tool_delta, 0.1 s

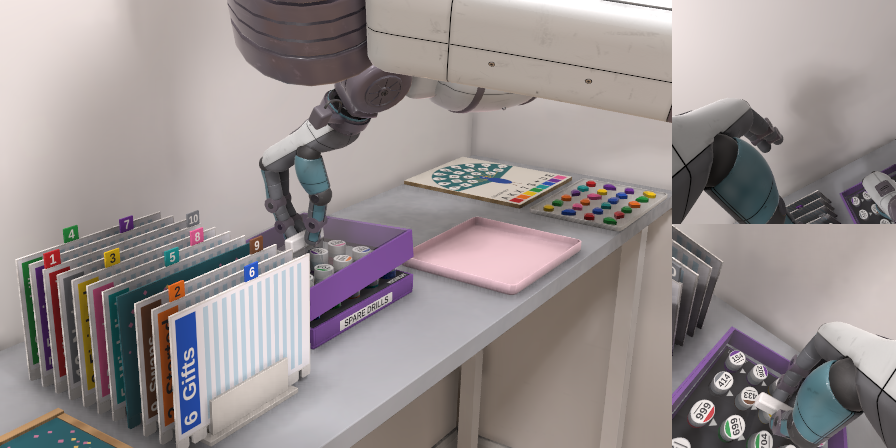R -46 420 1179, 7 100 1, -78 5 62, 9, tips 21 40 153, 30 69 155, 6 71 154. L -92 0 1069, 0 100 0, 82 0 -57, 119, tips 22 14 152, 30 -130 154, 6 -130 154. Camera 1325, 0 33 94, 100 0 0

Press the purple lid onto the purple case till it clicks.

R498498508500500500491t502515496i500489496m500495498 L500501499
